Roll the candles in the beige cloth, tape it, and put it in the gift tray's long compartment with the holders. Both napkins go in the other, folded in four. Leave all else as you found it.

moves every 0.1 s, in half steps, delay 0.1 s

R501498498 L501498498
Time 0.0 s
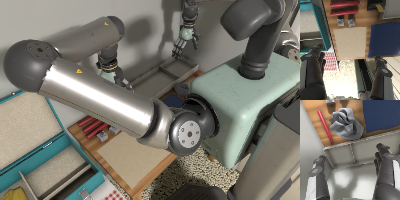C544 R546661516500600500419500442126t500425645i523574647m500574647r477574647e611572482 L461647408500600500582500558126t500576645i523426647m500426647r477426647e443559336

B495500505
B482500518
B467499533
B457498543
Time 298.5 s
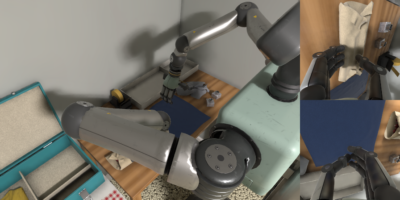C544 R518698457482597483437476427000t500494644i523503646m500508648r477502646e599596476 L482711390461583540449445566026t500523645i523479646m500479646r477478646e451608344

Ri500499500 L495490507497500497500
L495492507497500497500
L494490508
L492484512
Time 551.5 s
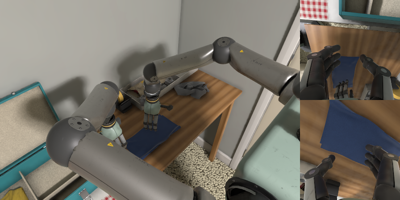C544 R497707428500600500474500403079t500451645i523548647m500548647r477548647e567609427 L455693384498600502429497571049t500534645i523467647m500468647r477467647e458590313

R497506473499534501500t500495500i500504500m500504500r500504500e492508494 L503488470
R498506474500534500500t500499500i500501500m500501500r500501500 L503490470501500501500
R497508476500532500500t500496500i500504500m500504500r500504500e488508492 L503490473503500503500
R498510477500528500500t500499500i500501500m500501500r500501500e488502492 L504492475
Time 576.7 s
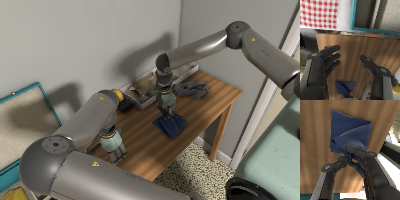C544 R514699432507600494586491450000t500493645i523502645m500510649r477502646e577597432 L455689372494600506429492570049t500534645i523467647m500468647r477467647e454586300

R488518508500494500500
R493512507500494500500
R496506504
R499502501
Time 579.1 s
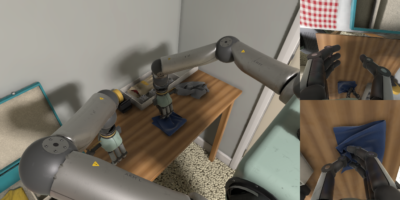C544 R512713444508599493562489422000t500493645i523502645m500510649r477502646e571610430 L455689372494600506429492570049t500534645i523467647m500468647r477467647e454586299

hold
hold
R504500499503498503500t500508496i500499500m500490496r500498499
R504502499507494507500t500510496i500498500m500489496
R506506497508492509500t500510495
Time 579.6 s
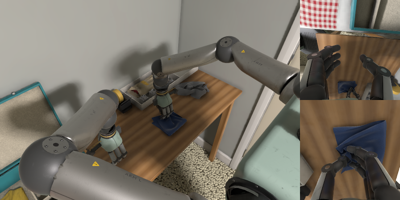C544 R512714444507599493562490422000t500493645i523501645m500510649r477501646e572610431 L455689372494600506429492570049t500534645i523467647m500468647r477467647e454586299

R507506496509492510500i500499499
R504504496507494507500t500504497i500503500m500493496r500503500
R503500497504496504500t500502499i500504501m500493497r500503501
Rt500495500i500509502m500498498r500509501
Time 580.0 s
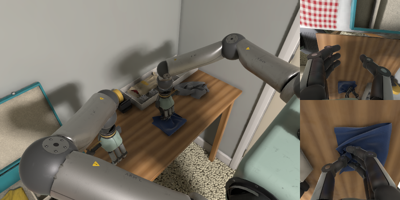C544 R513715444501600499566498425000t500494645i523500645m500511649r477500645e578609434 L456689372494600506429492570049t500534645i523467647m500468647r477467647e454586299

Rt500491500i500511501m500502498r500511501
Rt500486500i500513501m500507498r500513501
Rt500485501i500513501m500511499r500513501
Rt500487500i500513500m500512500r500513500
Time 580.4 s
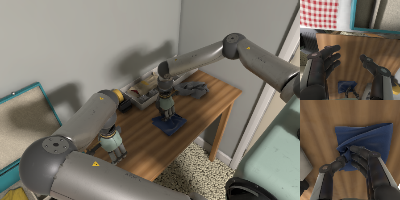C544 R512715444500600500567500426007t500487644i523511646m500512646r477511646e578609434 L455689372494600506429492570049t500534645i523467647m500468647r477467647e454586300

Rt500490500i500511500m500510500r500511500
Ri500507500
hold
hold
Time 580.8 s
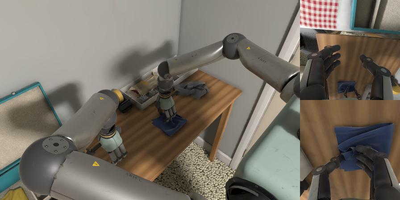C544 R512715444500600500567500426032t500474645i523524646m500524646r477524647e578609434 L456689372494600506429492570049t500534645i523467647m500468647r477467647e454586300

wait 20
R501496499
R500494500500502500500
R499490501
R499486501500502500500
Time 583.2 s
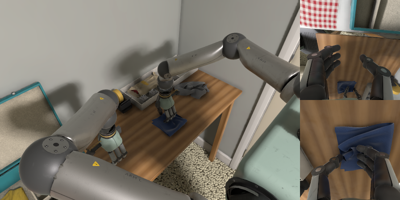C544 R512715444500600500567500425035t500473645i523525647m500525646r477526647e578609434 L456689372494600506429492570049t500534645i523467647m500468647r477467647e454586300

R499484501500504500500
R498482504
R498480504500504500500
R497480503500504500500
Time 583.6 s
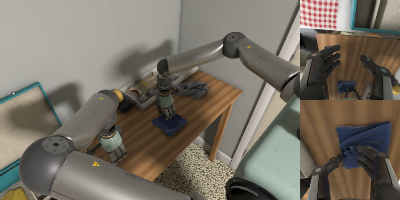C544 R512712445501600500565500424035t500473645i523525647m500525646r477526647e578607434 L456689372494600506429492570049t500534645i523467647m500468647r477467647e454586300

R499484501500504500500
R500486500500506500500
R501488499500508500500
R501490499500508500500t500499500i500501500m500501500r500501500
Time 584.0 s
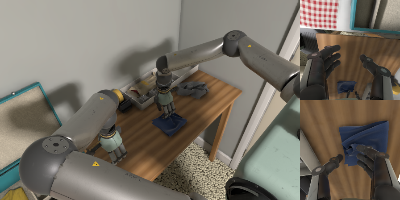C544 R511708446501600500562499422035t500473645i523525647m500525646r477526647e578606434 L456689372494600506429492570049t500534645i523467647m500468647r477467647e454586300

R501492499500510500500
R501492499500514500500i500502500m500502500
R503494497500518500500t500499500m500501500r500501500e494500497
R503494497500522500500t500499500m500501500r500501500
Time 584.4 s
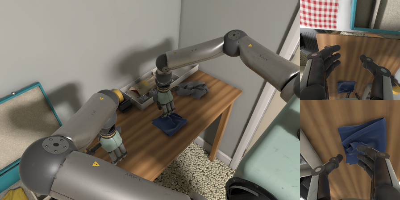C544 R511707446501600500556499417036t500472645i523526647m500526646r477526647e578605434 L456689372494600506429492570049t500534645i523467647m500468647r477467647e454586300

R503492497500526500500
R503492497501528501500t500499500i500501500m500501500r500501500
R502492496501530501500t500499500
R502492496500532500500t500498500i500501500m500501500r500501500
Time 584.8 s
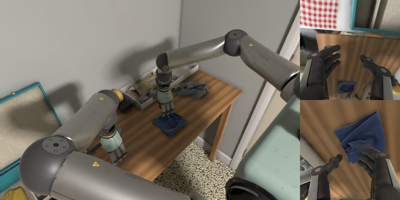C544 R511706445500600500541499409038t500472645i523527647m500527646r477527647e579605434 L456689372494600506429492570049t500534645i523467647m500468647r477467647e454586299

R503494497500534500500r500501500
R503494497500536500500i500501500m500501500r500501500
R502492496500536500500m500501500r500501500
R503494497500536500500t500499500i500501500m500502500r500501500
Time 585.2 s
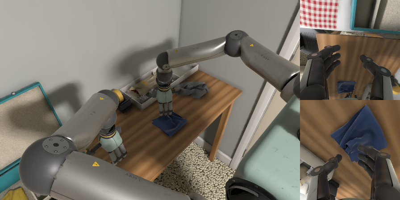C544 R511705445500600500518500402040t500470645i523528647m500528646r477528647e580607435 L456689372494600506429492570049t500534645i523467647m500468647r477467647e454586299

R502494496500538500500i500501500r500501500e494498497
R502494496501538499500t500499500i500501500r500502500e489488494
R502494496501536499500t500499500i500501500
R502494496500536500500t500498500i500502500m500501500
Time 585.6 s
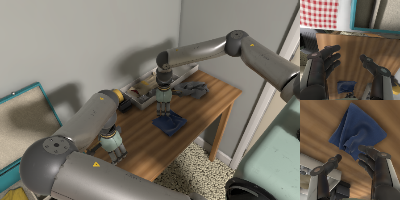C544 R511704444500600500489500401042t500469645i523529647m500529646r477529647e580606435 L456689372494600506429492570049t500534645i523467647m500468647r477467647e454586299

R503496497500536500500t500499500
R503494497500534500500t500498500m500501500r500501500e494496497
R504496496500532500500t500499500
R502494496500530500500t500499500i500501500m500501500r500501500
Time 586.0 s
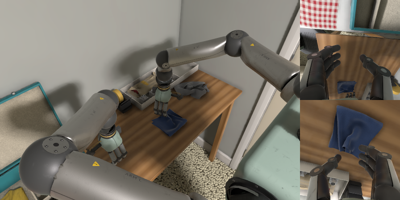C544 R511703444501600500460500408045t500468645i523531647m500530646r477530647e580606435 L456689372494600506429492570049t500534645i523467647m500468647r477467647e454586300

R502496496500528500500t500499500e494498497
R501496499501526501500i500501500m500502500r500501500e493488495
R503496497500522500500t500499500i500501500r500501500
R503496497500518500500t500498500i500501500r500502500
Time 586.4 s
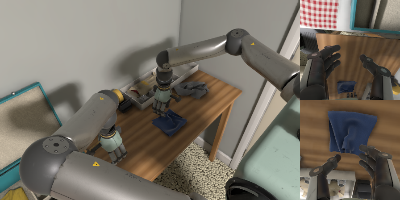C544 R511702444500600500443500418046t500467645i523531647m500531646r477531647e580604435 L456689372494600506429492570049t500534645i523467647m500468647r477467647e454586299

R503498497500516500500i500501500
R501498499500512500500i500501500m500501500
R501498499500506500500
R503498497500504500500
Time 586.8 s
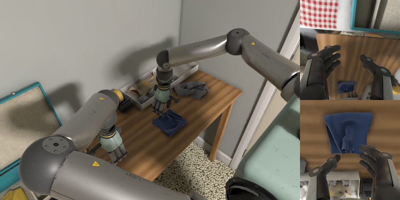C544 R511702443500600500432500427049t500466645i523532647m500532646r477533647e580605435 L456689372494600506429492570049t500534645i523467647m500468647r477467647e454586300

R503498497
hold
hold
R503502497t500501500m500499500r500499500
R506506497i500499500r500498500
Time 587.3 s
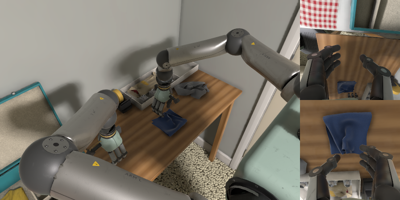C544 R511702443500600499430500428050t500466645i523532647m500533646r477533647e580605435 L456689372494600506429492570049t500534645i523467647m500468647r477467647e454586300

R510510496499502501500t500502500
R512514495t500506499i500496499m500497500r500497499
R512518495500502503500t500500501i500499500m500500501r500499500
R513522496500502503500t500504500i500497500m500498500r500497500
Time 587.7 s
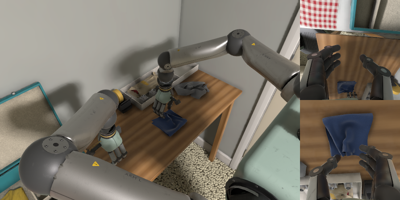C544 R513704443500600499430499429047t500467645i523531647m500532646r477531647e582606436 L456689372494600506429492570049t500534645i523467647m500468647r477467647e454586300

R513522496499502501500t500500501i500499500r500499500
R512522495499502501500t500503500
R510520496t500507498i500496499m500495499r500497499
R509518498t500501500i500501500m500500501r500500501
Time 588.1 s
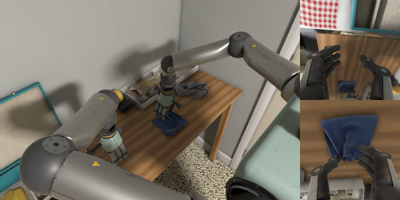C544 R515709442499600498429498430043t500469645i523529646m500530647r477529646e584609437 L456689372494600506429492570049t500534645i523467647m500468647r477467647e454586300

R506516497i500499500m500499500r500499500
R501514499
R501514499
R501514499
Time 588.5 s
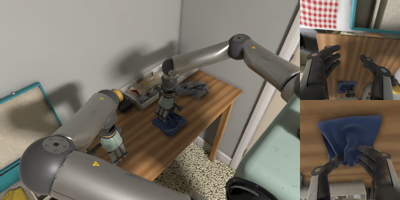C544 R516713442498600498428497430040t500471645i523528646m500529647r477528646e585612437 L456689372494600506429492570049t500534645i523467647m500468647r477467647e454586300

R501512499
R501510499
R501508499
R501504499t500498500i500502500m500501500r500502500
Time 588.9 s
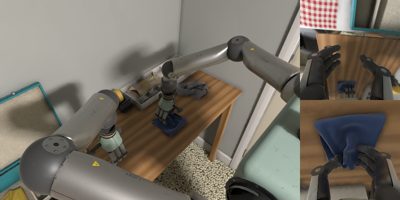C544 R516716442498600498428497430040t500471645i523528646m500528646r477528646e584614437 L456689372494600506429492570049t500534645i523467647m500468647r477467647e454586300

Rt500497500m500502500
Rr500503500
Rt500497500
Rt500496500i500502500m500501500r500503500
R504500499t500495500i500503501m500502500r500504501
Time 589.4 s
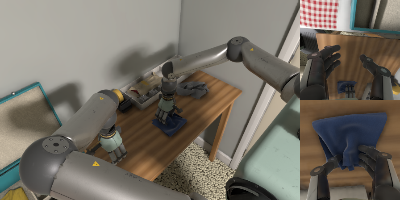C544 R515717442498600498428497430043t500469645i523530646m500530646r477530646e584614437 L456689372494600506429492570049t500534645i523467647m500468647r477467647e454586300

R504500499501500499500i500502500
R506500500t500494500i500503500m500504500r500506501
Ri500502500m500502500r500505500
R504500499i500504500m500504500r500507500
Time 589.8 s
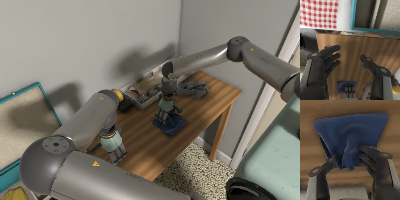C544 R516717442499600499428498430050t500464645i523532646m500532646r477533647e584614437 L456689372494600506429492570049t500534645i523467647m500468647r477467647e454586300

R504500499t500499500
R506500500t500497500i500505500m500505500r500508500
Rt500498500i500503500m500503500r500506500
R504500499t500495500i500505500m500505500r500508500
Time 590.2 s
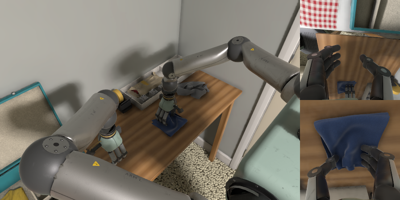C544 R517717442499600499428498430056t500462645i523536646m500536646r477539646e585614437 L456689372494600506429492570049t500534645i523467647m500468647r477467647e454586300

R506500500i500502500m500502500r500504500
Rt500492500i500505500m500505500r500507500
Rt500495500i500502500m500502500r500503500
R504500499t500492500i500505500m500505500r500506500
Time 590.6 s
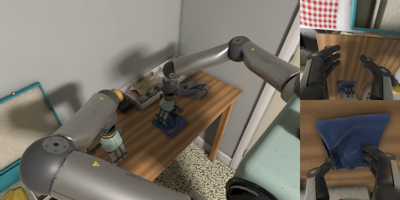C544 R517717443499600499428498430062t500459645i523539646m500539646r477543646e585614438 L456689372494600506429492570049t500534645i523467647m500468647r477467647e454586300

R506500500i500502500m500502500r500503500
Rt500491500i500505500m500505500r500506500e494496497
Rt500491500
Rm500504500
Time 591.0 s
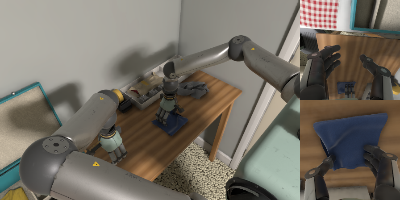C544 R518717443499600499428498430071t500454645i523542646m500542646r477547646e585613438 L456689372494600506429492570049t500534645i523467647m500468647r477467647e454586300

Rt500494500i500503500m500503500r500503501
Rt500495500r500502501
Ri500503500m500502500r500501501
Rt500497500r500500501
Rt500499500i500501500r500499500
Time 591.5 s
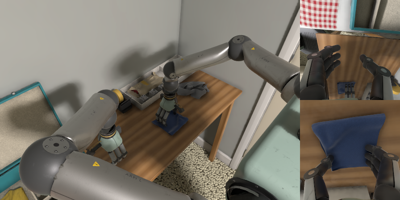C544 R518717443499600499428498430080t500448645i523546646m500546646r477550647e585613438 L456689372494600506429492570049t500534645i523467647m500468647r477467647e454586300

Rt500501500i500499500m500499500r500502500
Rt500506500i500497500m500497500r500499499
Rt500511500i500495500m500495500r500497500
Rt500513500i500494500m500494500r500495500
Rt500509500
Rt500504500r500497500
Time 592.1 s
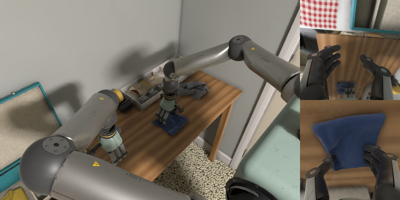C544 R518717443499600499428498430070t500456645i523543646m500543646r477548647e585613438 L456689372494600506429492570049t500534645i523467647m500468647r477467647e454586300

Rt500503500i500496500m500496500r500495500
Rt500502500m500496500
Rt500501500
Ri500498500r500497500
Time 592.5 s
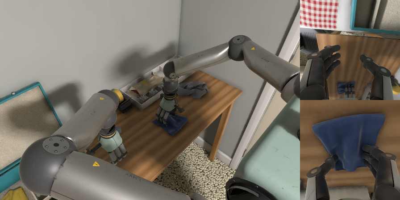C544 R518717443499600499428498430061t500460645i523539646m500539646r477544647e585613438 L456689372494600506429492570049t500534645i523467647m500468647r477467647e454586300

Ri500498500m500498500
hold
hold
hold
hold
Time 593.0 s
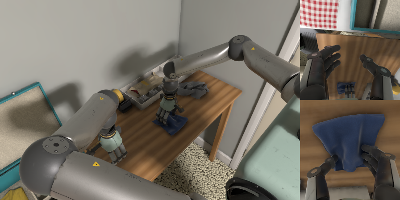C544 R518717443499600499428498430060t500460645i523537646m500537646r477543646e585613438 L456689372494600506429492570049t500534645i523467647m500468647r477467647e454586300

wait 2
Rt500496500i500504500m500504500r500501500
Rt500492500i500509500m500509500r500504500
Rt500490500i500511500m500511500r500505500
Rt500491500i500509500m500510500r500505500
Rt500493499i500506500m500507500r500505500
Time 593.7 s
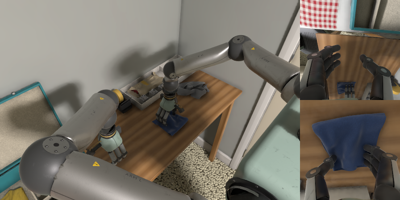C544 R518717443499600499428498430072t500455645i523544646m500544646r477545646e585613438 L456689372494600506429492570049t500534645i523467647m500468647r477467647e454586300

Rt500495499i500504500m500505500
Ri500503500
Rt500496500i500504500m500504500r500504500
Rt500499500
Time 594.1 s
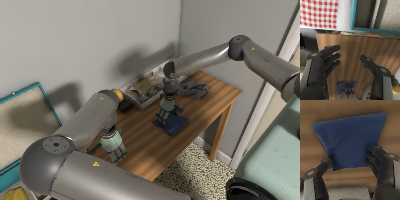C544 R518717443499600499428498430085t500448644i523550646m500550646r477549646e585613438 L456689372494600506429492570049t500534645i523467647m500468647r477467647e454586300

Ri500504500m500504500r500504500
Rt500499500i500504500m500504500r500504500
Rt500498501i500504500m500504500r500504501
Rt500496501i500504500m500504500r500504501
R502500496i500504500m500504500r500504501
Rt500496500i500504500m500504500r500504500
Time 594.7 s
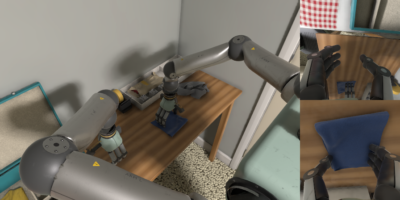C544 R518717443499600499428498430093t500445645i523556647m500556647r477555647e585613438 L456689372494600506429492570049t500534645i523467647m500468647r477467647e454586300

Rt500496500i500502500m500502500r500504500
Rt500497500i500499500m500499500r500504499
Ri500499500m500499500
Ri500500499
Ri500501500
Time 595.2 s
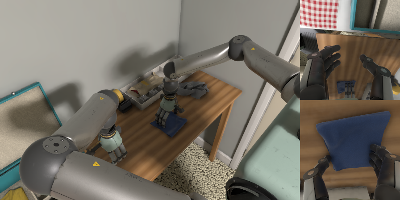C544 R518717442499600498428498430099t500441645i523557647m500558647r477560646e586613438 L456689372494600506429492570049t500534645i523467647m500468647r477467647e454586300

hold
Rr500500499
Rr500499500
Rm500501500
Rr500498501
hold
R501498499i500499500m500499500
R501494499r500498500
R503490497r500498500
R502486496
R502486496
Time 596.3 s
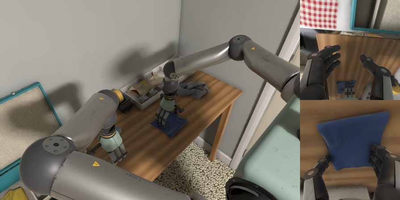C544 R518716442499600499428498430099t500441645i523558647m500558647r477558647e586613438 L456689372494600506429492570049t500534645i523467647m500468647r477467647e454586299

R502490496t500504500i500497500m500498500r500498500
R502496493t500501500
R502498493500498500500t500502500i500499500
R500498492t500506501i500497501m500496501r500496501
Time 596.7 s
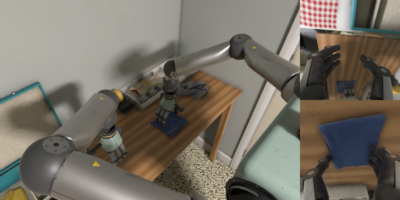C544 R518715442499600499428498430096t500443645i523556646m500556647r477557647e586612438 L456689372494600506429492570049t500534645i523467647m500468647r477467647e454586299

R502498490500496500500t500501500i500497500m500498500r500497500
R501498489500494500500t500503500i500495500m500495500r500495500
R502498490500494500500
R502498490500496500500t500502499i500495500m500496500r500495500
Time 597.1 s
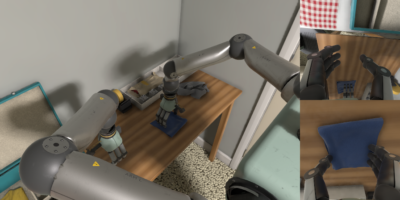C544 R518715440499600499431498428091t500445646i523553647m500553647r477553647e586612438 L456689372494600506429492570049t500534645i523467647m500468647r477467647e454586299

R502498493500496500500t500502499i500497500m500496500
R500498494t500502500i500497500m500496500r500496500
R500500494500498500500t500503500i500498500
Rt500504500
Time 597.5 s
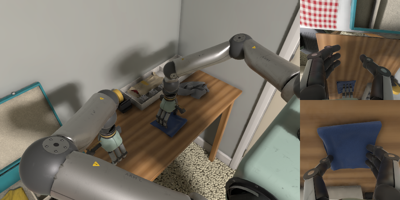C544 R518715438499600498433498426084t500447645i523549647m500549647r477548647e586611438 L456689372494600506429492570049t500534645i523467647m500468647r477467647e454586299

R501504499t500504500i500497500m500498500r500498500
R503506500t500500499i500499500m500499500r500499500
R503508500t500499500
R501508499t500501500r500501500
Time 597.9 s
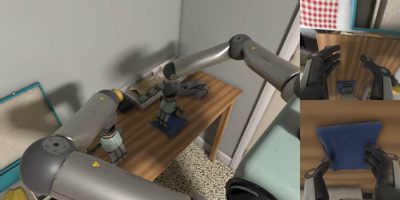C544 R518716438499600498433498426079t500450645i523546647m500547647r477546647e585612438 L456689372494600506429492570049t500534645i523467647m500468647r477467647e454586299

R500506497
R503502497
R504502496
R509502492m500501500
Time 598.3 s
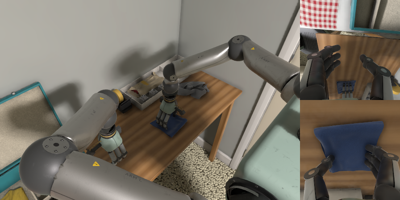C544 R518717438499600498433498426078t500451645i523546647m500547647r477547647e585613438 L456689372494600506429492570049t500534645i523467647m500468647r477467647e454586299

R512500486
R515500484i500501500
R519502480501502499500
R522502477
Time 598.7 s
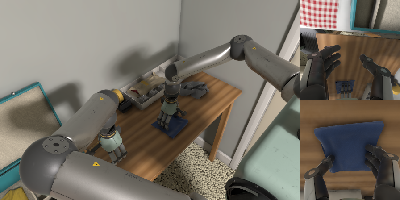C544 R519717437499600498433498426079t500451645i523546647m500547647r477547647e587613438 L456689372494600506429492570049t500534645i523467647m500468647r477467647e454586300

R525502474
R527502473500502500500
R528502472
R528502469e510496505
